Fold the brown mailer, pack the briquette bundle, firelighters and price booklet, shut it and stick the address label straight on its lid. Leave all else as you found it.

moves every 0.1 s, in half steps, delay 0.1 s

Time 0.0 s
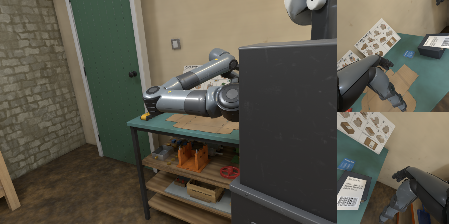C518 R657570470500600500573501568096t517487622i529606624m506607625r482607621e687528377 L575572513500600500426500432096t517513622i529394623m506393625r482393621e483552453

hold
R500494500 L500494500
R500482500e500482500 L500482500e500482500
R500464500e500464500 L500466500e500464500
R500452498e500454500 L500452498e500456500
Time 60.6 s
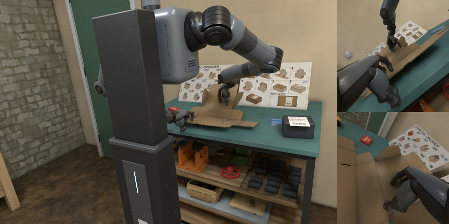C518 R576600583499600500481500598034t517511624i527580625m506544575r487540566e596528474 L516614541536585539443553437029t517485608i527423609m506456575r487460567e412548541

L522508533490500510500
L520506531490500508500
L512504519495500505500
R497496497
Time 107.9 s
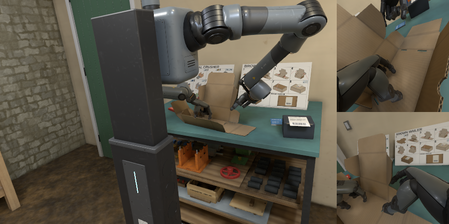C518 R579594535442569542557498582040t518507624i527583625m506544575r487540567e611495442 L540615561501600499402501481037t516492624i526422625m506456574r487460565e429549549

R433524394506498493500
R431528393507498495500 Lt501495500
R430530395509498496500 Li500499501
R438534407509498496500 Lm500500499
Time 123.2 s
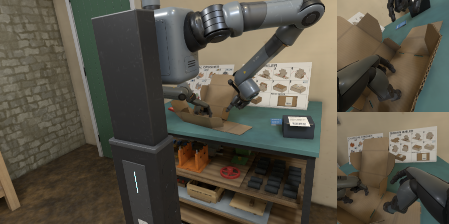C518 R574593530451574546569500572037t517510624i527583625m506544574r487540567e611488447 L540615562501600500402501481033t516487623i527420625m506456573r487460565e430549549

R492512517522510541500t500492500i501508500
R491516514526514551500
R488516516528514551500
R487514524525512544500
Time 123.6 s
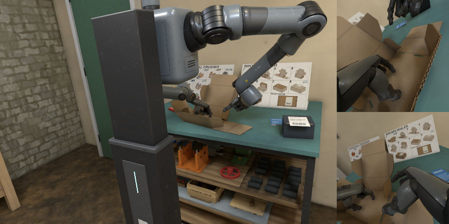C518 R572594533439555557572509569047t517503624i527590625m506544574r487540567e611498442 L540615562501600500402501481033t516487623i527420625m506456573r487460565e430549549

R485512532519508537500
R485512542511506523500
R485514552506504511500e493532541
R485512558
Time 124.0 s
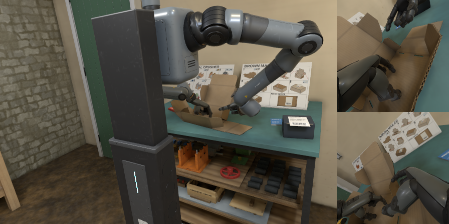C518 R568596539432529568573519566049t517502624i528591625m506544574r487540567e609511442 L540615562501600500402501481033t516487623i527420625m506456573r487460565e430549549

R486510556
R491506535
R497504512
hold
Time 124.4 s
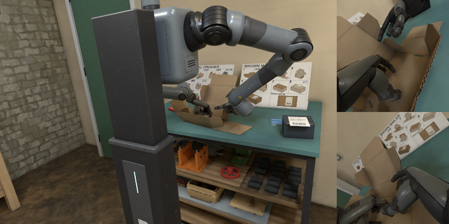C518 R565598550432527568573519566049t517502624i528591625m506544574r487540567e607515450 L540615562501600499402501481033t516487623i527420625m506456573r487460565e430549549

hold
hold
hold
R514490481t500505500i500495500 L495492497499500504500
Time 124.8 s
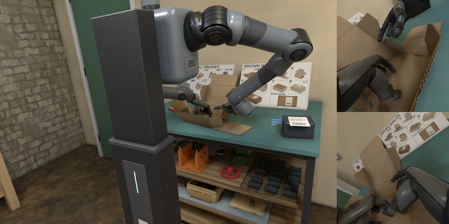C518 R565598549432527568573519565049t517502624i528591625m506544574r487540567e607515450 L540615562501600500402501481033t516487623i527420625m506456573r487460565e430549549

R527478459 L496456499500500502500
R532470447i500495500 L499418496500500498500t500501500i500499500m500500502r500500501
R534468444t500504500i500496500 L488402487500498498500i500499500
R539468443t499500500i500499500 L470406479503492495500m500500501r500500501
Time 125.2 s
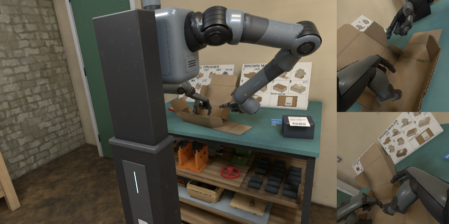C518 R571593541432527568573519565042t517506624i527586625m506544574r487540567e609510443 L539604561501600499402501480034t517488623i527419625m506456574r487460566e427546551

R540470447t500505500i500495500r500500499 L451424471506486489500
R526482467t500501500i500498500r500501500 L432454465512474480500
Ri500497500 L417478460518462471500
Rt500507500i499492500m500500498r500500499 L409488456521456468500
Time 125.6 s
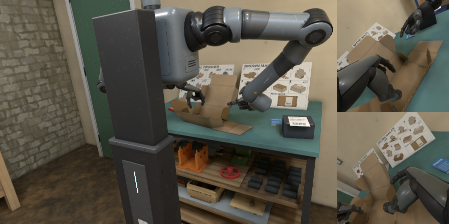C518 R578588532432527568573519565037t517509624i527582625m506544574r487540566e609502432 L528590555512599507407513467035t517488623i527419625m506456575r487460566e413545545

Rt500501500i500501500m500500501r500499500 L413492459521458468500
Rm500500501 L443496471514474481500
Rr500500501 L478502487506490493500
R503502503 L500504500
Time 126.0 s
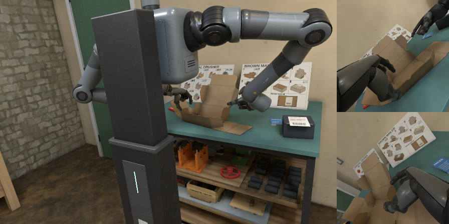C518 R577588532432527568573519565035t517511624i527582625m506544575r487540566e609502432 L514587548526594523421535449035t517489623i527419625m506456575r487460566e395548513

hold
hold
hold
R498498498 L499500496
